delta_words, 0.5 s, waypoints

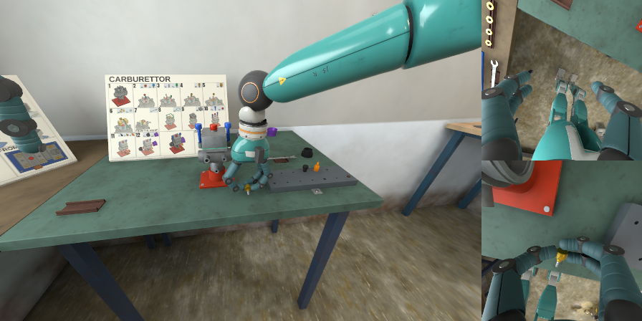R 15 265 331, -7 100 0, 91 6 41, 6, tips 0 -15 129, 12 5 129, -12 12 131. L -275 62 132, 1 100 1, 87 -1 49, 95, tips 0 56 146, 12 -55 147, -12 -56 147. Base. Head -9 29. Camera 283, 0 48 88, 100 0 0

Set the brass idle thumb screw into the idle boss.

R right 4 up 13 near 5 tipaway 0 close 6t500502499i500501500m500496498 Lt500500500i500500500m500500500 B500500500 E501500
